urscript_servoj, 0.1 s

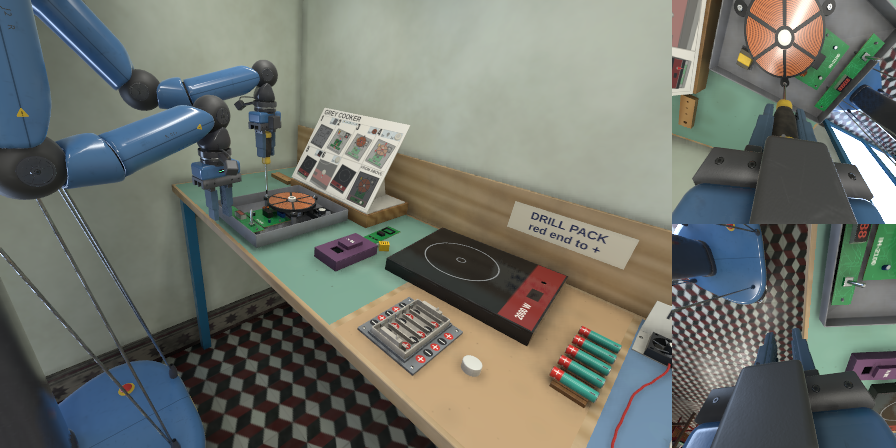R joints -16 -12 117 0 -105 -82, 350 -138 972, 0 0 -100, 99 15 0, 24. L joints -17 30 76 0 -107 -54, 588 63 1048, 0 0 -100, -94 -33 0, 30. Torso joints 845. Base. Camera 80 -840 1295, 61 67 -43, 76 -65 7
servoj([-0.2819, -0.2027, 2.0425, -0.0025, -1.8362, -1.4356]) # right
rq_move(190) # right
servoj([-0.2920, 0.5307, 1.3335, -0.0011, -1.8667, -0.9450]) # left
rq_move(174) # left
set_torso([0.845])
set_base([0.000, 0.000, 0.0000])

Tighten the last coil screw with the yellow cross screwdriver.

servoj([-0.2923, 0.5277, 1.3372, 0.0005, -1.8678, -0.4469]) # left
rq_move(254) # left
